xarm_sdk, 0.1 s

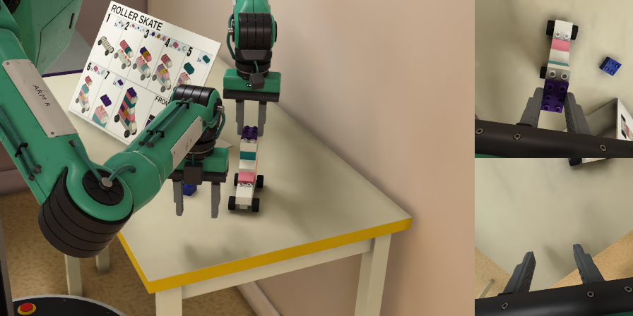R 417 -128 71, 1 1 -100, 100 -1 1, 54. L 497 85 141, 0 1 -100, -100 2 0, 30. Base. Camera 585 -1294 799, -7 88 -47, 100 10 3
right.set_servo_cartesian([417.4, -127.6, 71.4, 179.2, -0.5, 89.2])
right.set_gripper_position(421)
left.set_servo_cartesian([496.8, 85.4, 141.3, 179.9, 0.6, -90.9])
left.set_gripper_position(235)
base.move(0.0, 0.0, 0.0)

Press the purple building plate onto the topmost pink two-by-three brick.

right.set_servo_cartesian([417.7, -127.7, 71.1, 179.2, -0.4, 89.2])
left.set_servo_cartesian([496.1, 85.8, 137.5, 179.7, 0.5, -90.9])
left.set_gripper_position(0)
base.move(-0.1, 0.0, 0.0)
